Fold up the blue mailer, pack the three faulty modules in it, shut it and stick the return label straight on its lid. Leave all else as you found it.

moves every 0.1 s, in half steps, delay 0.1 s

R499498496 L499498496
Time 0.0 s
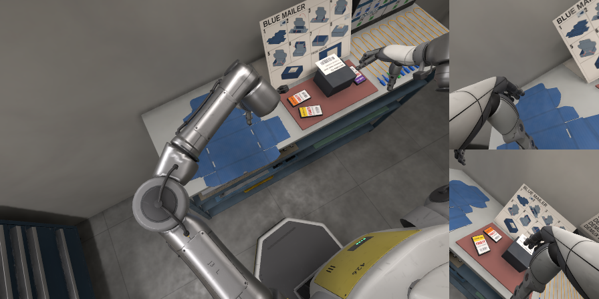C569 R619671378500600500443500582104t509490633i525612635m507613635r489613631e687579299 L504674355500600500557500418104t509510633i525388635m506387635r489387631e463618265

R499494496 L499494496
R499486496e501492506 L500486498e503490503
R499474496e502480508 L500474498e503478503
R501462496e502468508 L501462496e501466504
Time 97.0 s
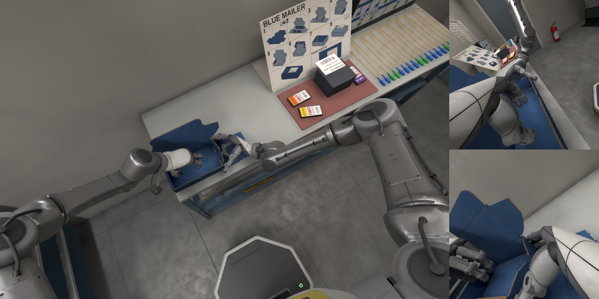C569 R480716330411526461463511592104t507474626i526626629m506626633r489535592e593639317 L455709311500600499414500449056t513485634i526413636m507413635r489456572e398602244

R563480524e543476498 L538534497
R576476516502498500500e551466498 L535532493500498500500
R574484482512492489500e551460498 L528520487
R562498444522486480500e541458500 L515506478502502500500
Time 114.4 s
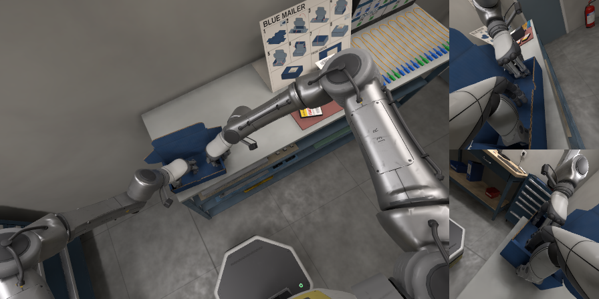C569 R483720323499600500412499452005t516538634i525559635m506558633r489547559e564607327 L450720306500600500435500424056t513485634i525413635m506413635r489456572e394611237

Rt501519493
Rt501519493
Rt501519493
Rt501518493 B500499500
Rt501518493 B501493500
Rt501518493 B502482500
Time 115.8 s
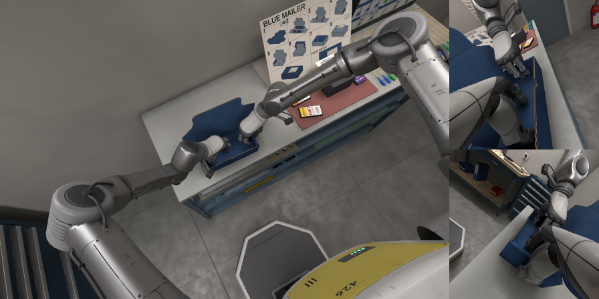C569 R517720348499600500413499451005t516538634i525559634m506558633r489547559e595607349 L485720330500600499435500424056t513485634i525413635m506413635r489456572e425611259

Rt501518493 B506451500
Rt501519493 B505461500
Rt500519493 B504472500
Rt500519493 B502484500
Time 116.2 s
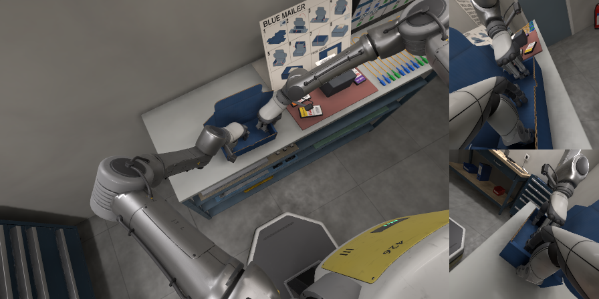C569 R534720359499600500413499451005t516538634i525559634m506558633r489547559e613607362 L502720342500600499435499424056t513485634i525413635m506413635r489456572e443611272

Rt500518493
Rt500518493 Lt500499500
Rt500519493
Rt500519493
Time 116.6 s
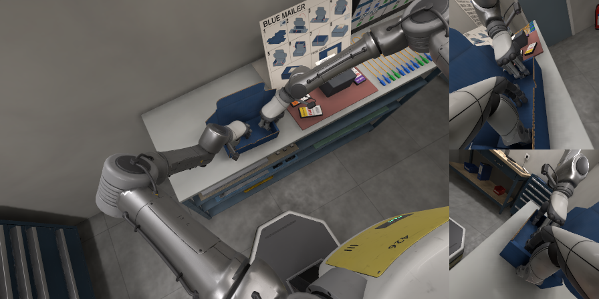C569 R535720360500600500413500451005t516537634i525559634m506558633r489547559e616607364 L503720343500600499435500424056t513485634i525413635m506413635r489456572e446611274

Rt500519494
Rt500519494
Rt500519494
Rt500518493
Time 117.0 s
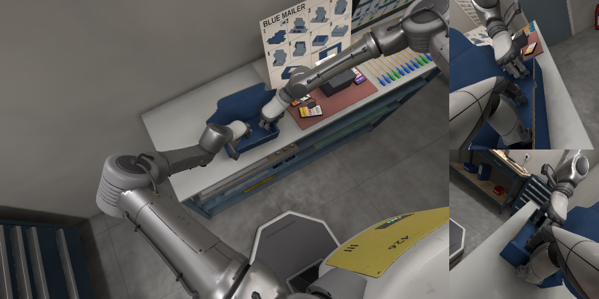C569 R535720360499600500413499451005t516538634i525559634m506558633r489547559e616607364 L503720343500600499435500424055t513485634i525413635m506413635r489456572e446611274

Rt500518493
Rt500519493
R501500498500500500500t500510497i499495498m500498499r500500501
R501502498t500501500i500499500m500499500
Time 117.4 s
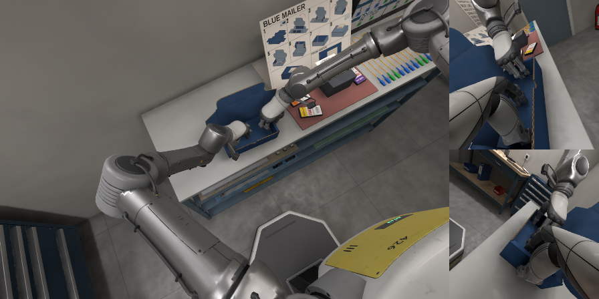C569 R535720360500600500413500451005t516537634i525559634m506558633r489547559e616607364 L503720343500600500435500424055t513485634i525413635m506413635r489456572e446611274

R501504498t500499500i500501500m500501500
hold
R503490497t500500499i500501500m500502500
R503460497t500500499i500502500m500502500
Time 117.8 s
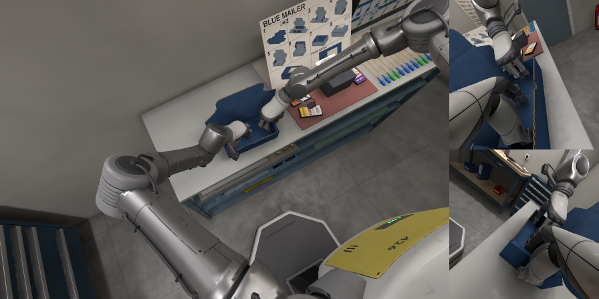C569 R535720360499600500413500451008t516535635i525560635m506559633r489547559e616607364 L503720343500600500435500424055t513485634i525413635m506413635r489456572e446611274

R503432497t499496500i500505500m500505500
R505422497498504500500t499493500i500510500m500509501r500498504e517446504
R516432498491512504500t499494500m500509502r500497507e536464504
R533454500481526507500t500497500i500506501m500507502r500497508e566496502
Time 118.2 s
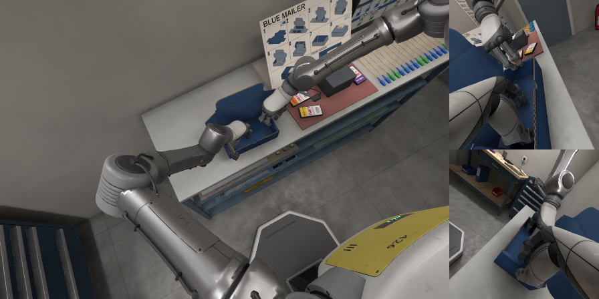C569 R536706360499600499412498453020t515531634i525567635m506566633r489546562e618596365 L503720343500600499435500424055t513485634i525413635m506413635r489456572e446611274

R548474503474538511500m500504501r500498507e591520500
R554484503470542511500e599532494
R554482501470540511500t500501500r500500503e600534488
R553482499470540513500m500501501e599534482
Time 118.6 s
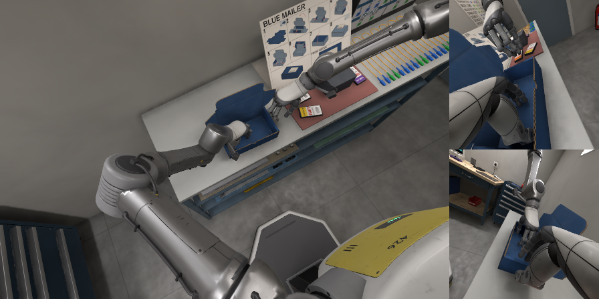C569 R545700361489598481403485481026t515529634i525571636m506571635r489543570e636596365 L503720343500600499435500424055t513485634i525413635m506413635r489456572e446611274

R553482499470542513500e597534476
R551482498470542511500i500501500e600538469
R551482500472540511500e596544462
R551484500472540511500e592542457
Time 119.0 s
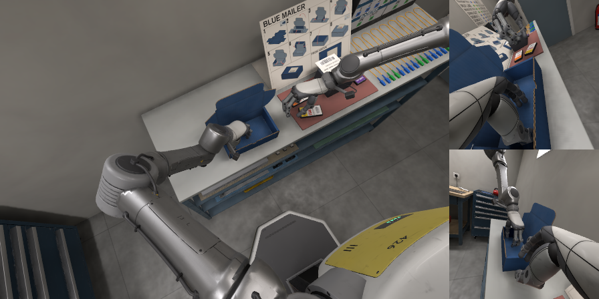C569 R556696360472590467404476516026t515530634i525571636m506572636r489543571e657602359 L503720343500600499435500424055t513485634i525413635m506413635r489456572e446611274

R543486498476534510500e571534462
R522494497
hold
R495500497500500500500
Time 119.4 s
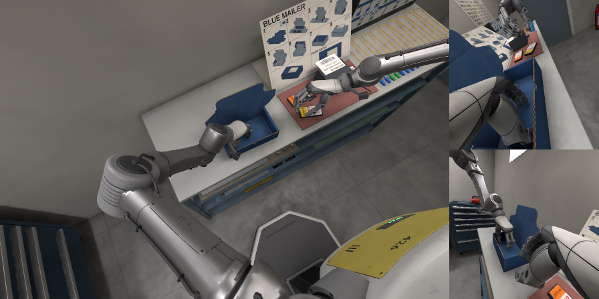C569 R563693361460583462411474537026t515530634i525572636m506572636r489543571e672607352 L504719343500600499435500424055t513485634i525413635m506413635r489456572e446611274

hold
hold
hold
R501498496
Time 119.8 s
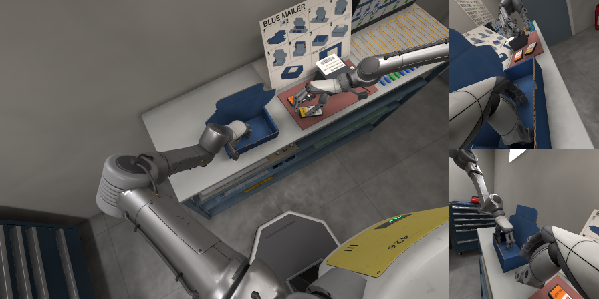C569 R562694361460583462411474537026t515530634i525572636m506572636r489543571e672607352 L503720343500600499435500424055t513485634i525413635m506413635r489456572e446611274

R501498496
hold
R499498496
hold
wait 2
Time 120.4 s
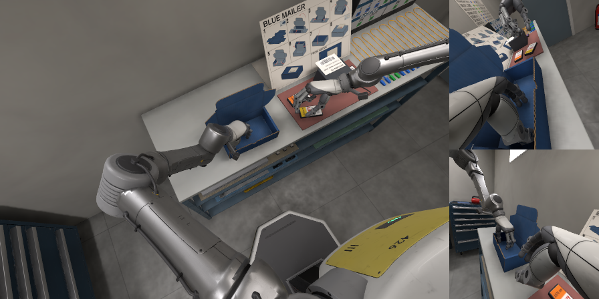C569 R563694360460583462411474537026t515530634i525572636m506572636r489543571e673607352 L503720343500600499435500424055t513485634i525413635m506413635r489456572e446611274

Rt501507500i501511501m501504501r500500501
Rt505529496i502531499m501525505r500497514
Rt510553485i504566483m500560498r497523549
Rt513563470i502566474m498577483r493577554
Rt511550469i501546475m497565472r492610521
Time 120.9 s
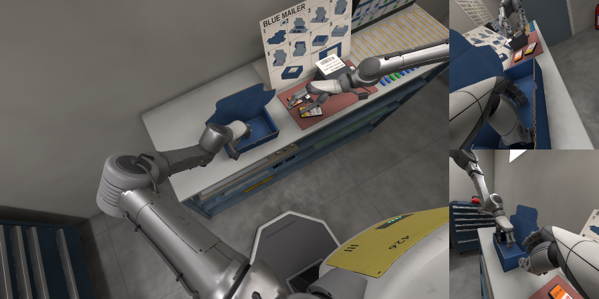C569 R563694360460583462411474537035t522566628i528620630m507613640r488548605e673607352 L503720343500600499435500424055t513485634i525413635m506413635r489456572e446611274

Rt506526480i500519485m498536476r495588490
Rt502510491
Rt500500499i497492508m500497502r500508493
Rt498489501i491465524m499463520r501479513
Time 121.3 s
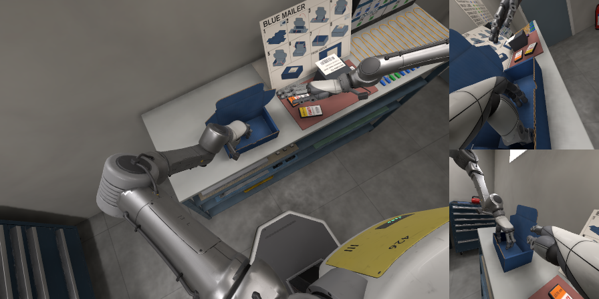C569 R563694360460583462411474537038t530603603i529651609m505664613r481650611e673607352 L503720343500600499435500424055t513485634i525413635m506413635r489456572e446611274

Rt496471497i489430529m500408512r504429516
Rt493451487i493419518m502394469r507399481
Rt495458485i499436504m503425447r506419451
Ri501466498r504462446
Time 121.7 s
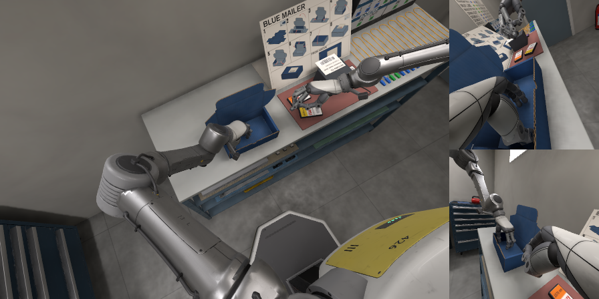C569 R563694360460583462411474537000t524564602i517579639m505558611r486561615e673607352 L503720343500600499435500424055t513485634i525413635m506413635r489456572e446611274

Rt499492492
Rt500497498i500497499m500499496
R498498500t500498499i500496499r500500497 L500498500
R481500525t500498499i500495499 L503502512500494500500
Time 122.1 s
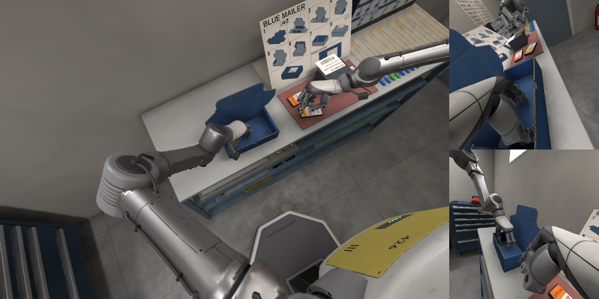C569 R563694360460583462411474537000t523549589i518556636m507547581r489543572e673607352 L503720343500600499435500424055t513485634i525413635m506413635r489456572e446611274

R464500554 L508506523500490500500
R454500571500498500500t500499498 L505514519502492500500
R452502573e442532522 L501520506
R452500572 L499516496t500501500
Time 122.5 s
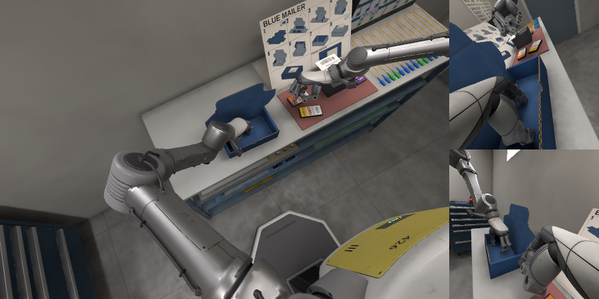C569 R555694373460583461410474536000t522548588i519552634m507547580r489543571e667612354 L505721347501600500439500421056t513486634i525414635m506414635r489456572e449613276

R451500570502498500500t500500499 L497516495t500499500
R449504562 L497516495500500500500
R444506551 Li500500501m501499501
R441506521e437514513 Lm501498501
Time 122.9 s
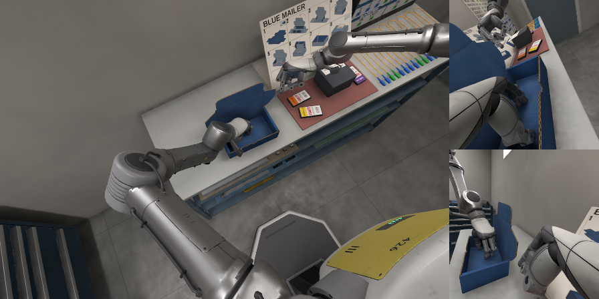C569 R544695387461583461410474534000t523548587i519552634m507547580r489543571e653619358 L505721347500600500439500421056t513486634i525414635m506414635r489456572e449613276

R442506489e451502510 Lt500498501
R466504461510502500500e483480508
R495504439521506501500 Li500499500
R508500430532510503500 Li500499500m500498501
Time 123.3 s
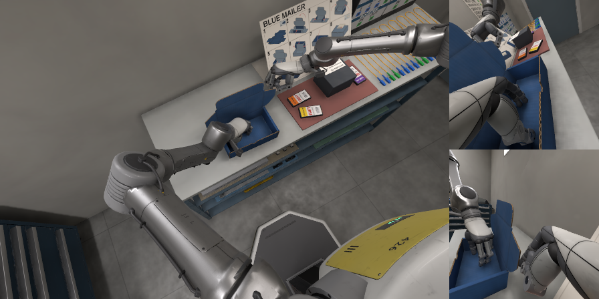C569 R535697384461585465410473534000t523548587i519552634m507547580r489543571e644619361 L504721347500600500439500421056t513485634i526413636m507414635r489456572e449613276

R505498427541512507500i500498500 L499518496
R493498430549516515500e454430515 Lt500498500
R478500435555522522500i500498499e459492508 Lm500497501
R465500451549530525500i501500500e455544503 Lm500496501
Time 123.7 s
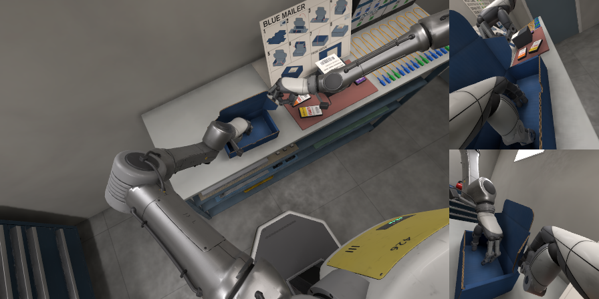C569 R535697371451587499417454532000t523548587i519550634m507547580r489543571e642602364 L505721347500600500439500421056t513486634i526414635m507414635r489456572e449613277

R455500466537536526500i500502501
R447500484524536521500i500502501
R444502497514532513500i499503501
R449502510509528510500i499503501
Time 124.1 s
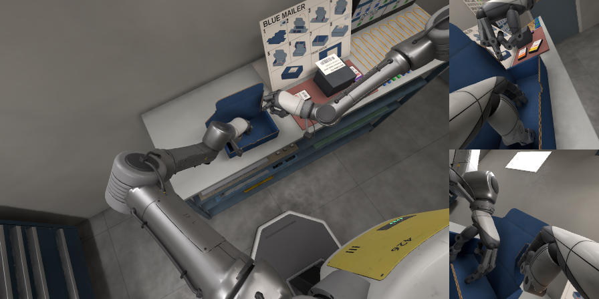C569 R526696367442575533435433537000t522548587i519549634m507547580r489543571e633613363 L504721347500600500439500420056t513486634i526414635m507414635r489456572e449613276

R459504516506524507500i499504501 Lt501497499i500498500
R471504517503514505500m500501500
R485502514500504502500 Lm500496502
R521498493497486495500i499504501 Li500499501
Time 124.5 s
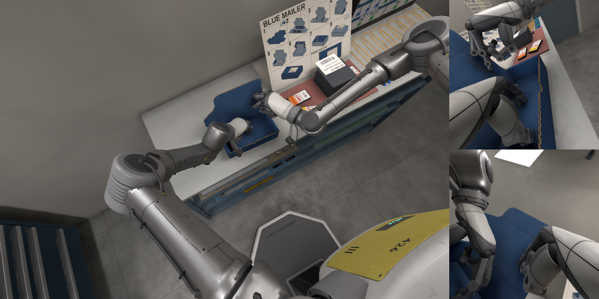C569 R518696370444571543444429543000t522548587i519549634m507547580r489543571e624621362 L504721347500600500439501421056t513485633i526413635m507413635r489456572e449614276

R558494469493470489500 Lt500497501
R580498482483458481500i499505502
R582502509473452476500
R557502515477466481500i500502501
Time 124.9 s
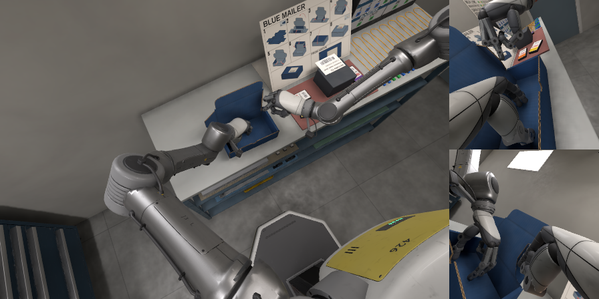C569 R530696366443579524429439534000t522548587i518552635m507548580r489543571e634612363 L504721347500600501439501421056t513485634i526413636m507413636r489456572e449614276

R524500506i500499500 Li500499500
Ri500498499
hold
R500500500
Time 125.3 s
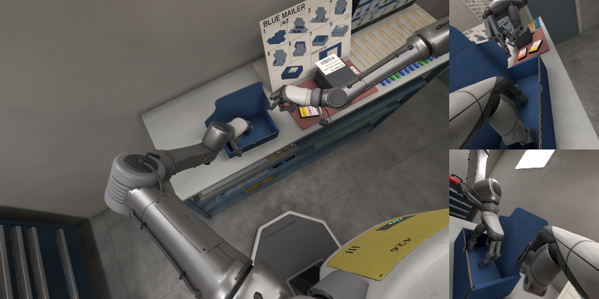C569 R536697367447584512422446531000t523548587i519552634m507548580r489543571e642605363 L504721347500600501439501421055t513485634i526413636m507414636r489456572e449614276

Ri500499500 Lm500496501
R500502502i500498499
R501502504i500499500 Li500499500m500495501
hold
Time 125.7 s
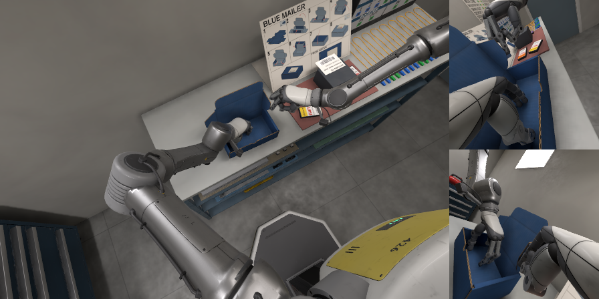C569 R536697368447584512422446531000t523548587i519550634m507548580r489543571e642605363 L504721347500600500439500421055t513485634i526413636m507414635r489456572e449614276

hold
R498500500
Li500499500
L499512496i500499499
R500500500 L500486492
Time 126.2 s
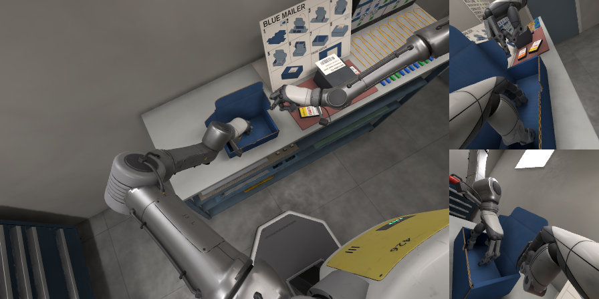C569 R536697368447584512422446531000t523548587i519551634m507548580r489543571e642605363 L504721347500600500439500421056t513485634i526413636m507413635r489456572e449613276

R502500493501500498500 L503454487t500498499
R511498460503496489500 L504426483502498500500t500501500i500500501m500501500
R515496426504494481500 L499418471505496497500t500502500i500501501m500503499
R496498425503490477500 L490426451514490490500m500504499
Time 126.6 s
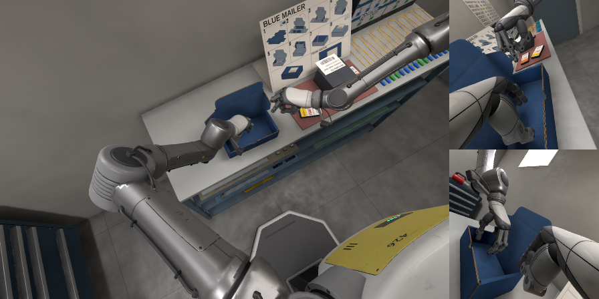C569 R537698364451586512418450529000t523548587i519551634m507548580r489543571e641602364 L505711345500600501440501420056t513483634i526412635m507410636r489456572e447605275

R469502440500486473500 L478438435519482483500t500501500
R439506459497484470500 L449452434512482474500
R422510476495484470500e327428485 L424466442505486470500
R421524488496486474500e319438468 L410478452498490466500
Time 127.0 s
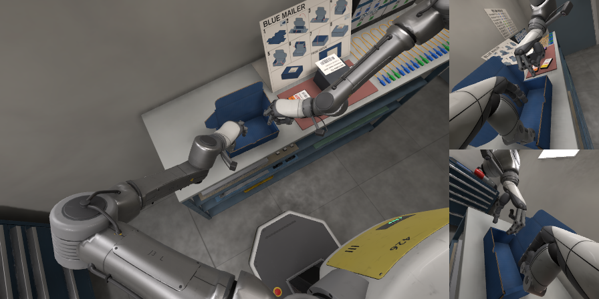C569 R530699352467594507408466520000t523548587i519551634m507548580r489543571e622592365 L498698333513598512451517415055t513485634i526413636m507413635r489456572e433605253

R432536500497488478500e346468459 L405484457493492465500
R450550508498492482500 L410488462491494463500
R468560512499496488500 L422490466489496464500
R475568516500500492500 L431494470490498466500e499522461
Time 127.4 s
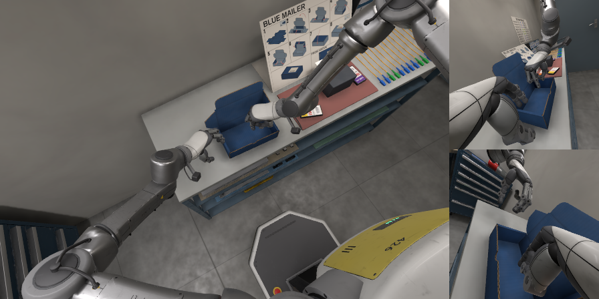C569 R516708352482598502403481513000t523548587i519551634m507548580r489543571e590584358 L479694324538592508461524411056t513485634i526413636m507413635r489456572e427611229

R477562516500500492500 L440498475490498467500
R485538508 L463500482493500479500
L488500493
L503498497500500500500
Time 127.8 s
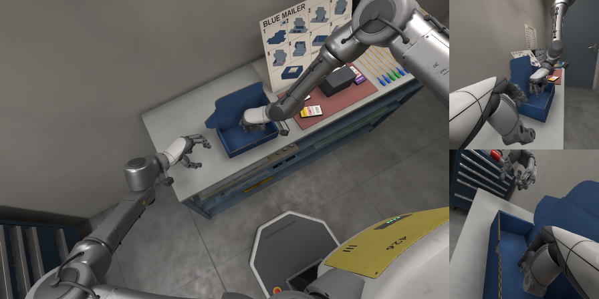C569 R512719355486599501402486513000t523548587i519551634m507548580r489543571e582594355 L469693319555584503466526410056t513485634i526413636m507413635r489456572e426614222

hold
R504498499 L504498499
hold
Lt500497500i500496500m500499500
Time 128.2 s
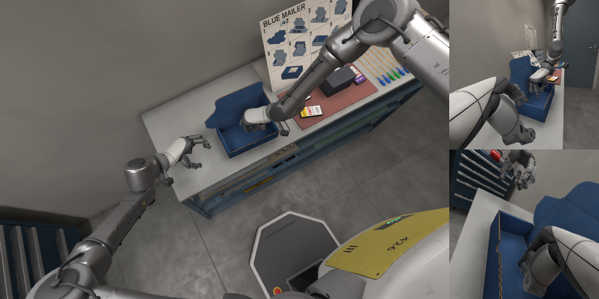C569 R512719355486599502402486513000t523548587i519551634m507548580r489543571e582594355 L469693319555584503466526409056t513485634i526413636m507413635r489456572e426614222

Lt504477501i501480498m500487502r500501507
Lt509448493i502455488m500459499r499493533
Lt514425476i502447479m499437486r495450557
L504498499t514433468i502455473m498438474r492394531
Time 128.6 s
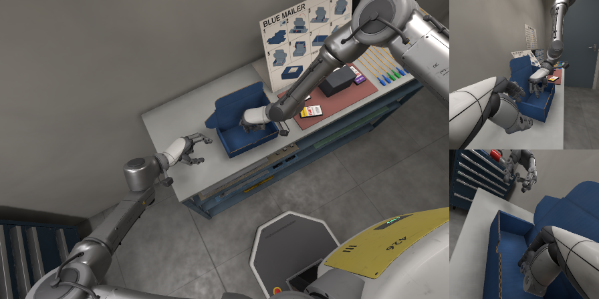C569 R512719355486599502402486513000t523548587i519551634m507548580r489543571e582594355 L469693319555584503466526409052t518452633i527382630m507387638r488456593e426614222

Lt510457472i501475481r494401505
Lt504482485i501489489r497439481
Lt501496495i499500501m499498498r500486490
Lt499506501i493525520m499525517r500507505
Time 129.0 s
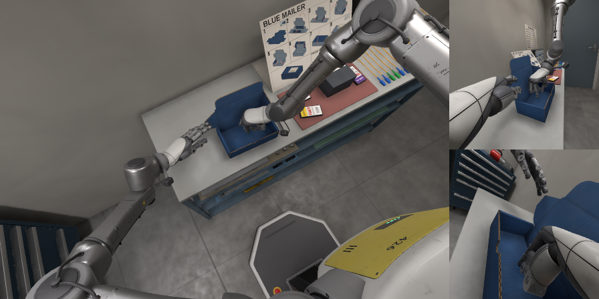C569 R512719355486599502402486513000t523548587i519551634m507548580r489543571e582594355 L469693320555584503466526409040t530398604i529347607m505336612r482351613e426614222

Lt497521499i489560531m499576521r502550518
Lt494541491i492586524m501608486r506594495
Lt494547485i497575508m502588455r507592455
Lt496533485i501549497m502543452r505555446
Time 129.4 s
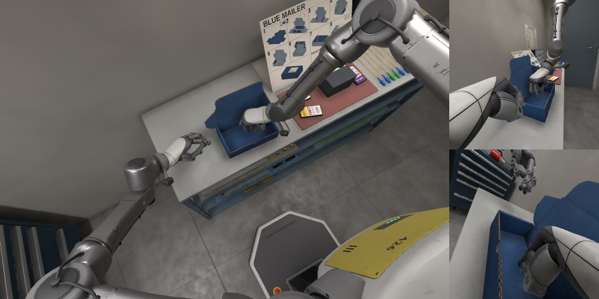C569 R512719355486599502402486513000t523548587i519551634m507548580r489543571e582594355 L469693319555584503466526409000t525426603i517413639m505432622r486425624e426614222

Lt499513489i501520497
Lt500505495i500504499
Lt500503497m501500494r500500494
R504504499 L497500521i500504499
